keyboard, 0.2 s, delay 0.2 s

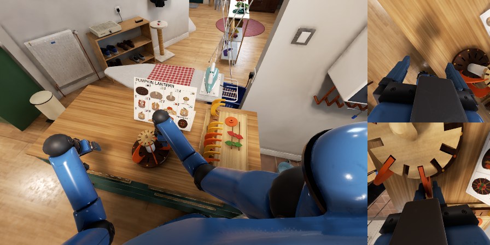R -103 759 433, 0 100 0, 7 0 100, 22. L -450 652 315, -18 93 33, 87 0 49, 94. Base. Camera 1740, 0 80 60, 100 0 0

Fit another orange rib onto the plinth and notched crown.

R> d21 r16 e2
